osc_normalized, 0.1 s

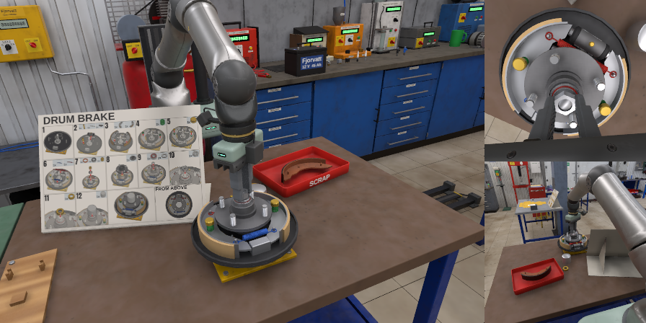R 711 20 145, 1 1 -100, -58 82 0, 23. Camera 1232 -169 487, -84 31 -44, 37 93 -6

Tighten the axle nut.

[0.000, 0.000, 0.000, 0.000, 0.000, 0.004, 1.00]
